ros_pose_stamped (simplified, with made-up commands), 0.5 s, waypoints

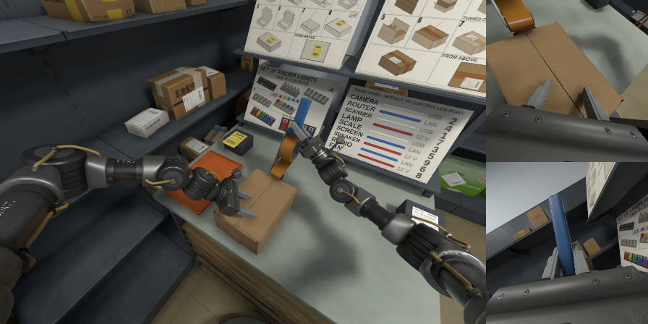R 716 -188 300, 67 57 47, 74 -58 -34, 22. L 497 -23 120, 9 -72 -69, -99 -13 0, 60. Base. Head 0 45. Camera 130 0 697, 71 0 -71, 0 -100 0
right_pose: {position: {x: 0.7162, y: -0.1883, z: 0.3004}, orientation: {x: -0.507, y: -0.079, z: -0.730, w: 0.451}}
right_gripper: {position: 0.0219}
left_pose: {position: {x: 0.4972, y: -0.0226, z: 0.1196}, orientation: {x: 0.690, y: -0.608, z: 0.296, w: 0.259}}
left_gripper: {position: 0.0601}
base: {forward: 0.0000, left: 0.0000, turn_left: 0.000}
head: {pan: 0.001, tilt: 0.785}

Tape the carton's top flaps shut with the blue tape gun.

right_pose: {position: {x: 0.6938, y: -0.1697, z: 0.3065}, orientation: {x: -0.486, y: -0.134, z: -0.750, w: 0.427}}
right_gripper: {position: 0.0000}
left_pose: {position: {x: 0.4965, y: -0.0214, z: 0.1116}, orientation: {x: 0.692, y: -0.610, z: 0.291, w: 0.253}}
